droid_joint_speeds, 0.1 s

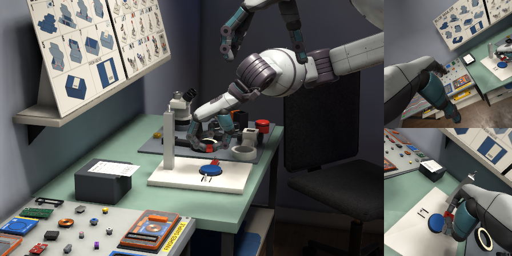R joints 92 25 -73 105 32 -83 66, 752 65 78, 3 2 -100, 99 12 3, 5, tips 24 39 133, 27 73 136, 9 56 78. L joints 95 87 -34 123 85 -87 35, 567 445 426, 0 0 -100, -100 0 0, 119, tips 22 14 152, 30 -130 154, 6 -130 154. Torso joints 410. Base. Camera 436 1715 662, 21 -93 -30, -98 -22 1

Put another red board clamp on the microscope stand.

[-0.04, -0.43, -0.11, -0.27, -0.26, -0.29, 0.39, 1.00, 0.000, 0.000, 0.000, 0.000, 0.000, 0.000, 0.000, 0.000, 0.000, -0.01, 0.00, -0.01, 0.01, -0.01, 0.01, 0.01, 0.00, 0.000, 0.000, 0.000, 0.000, 0.000, 0.000, 0.000, 0.000, 0.000, 0.008, 0.000, 0.000, 0.00]
